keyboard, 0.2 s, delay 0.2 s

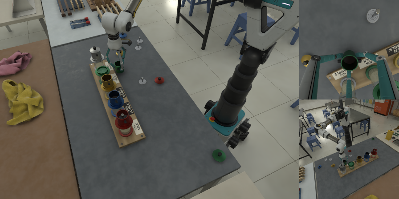R -196 817 907, 0 100 0, -55 0 -83, 46, tips 0 -28 199, 26 15 199, -26 15 199. Base. Camera 860, -1 78 62, 100 2 0

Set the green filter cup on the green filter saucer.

> a10 r41 s12 q4 x14
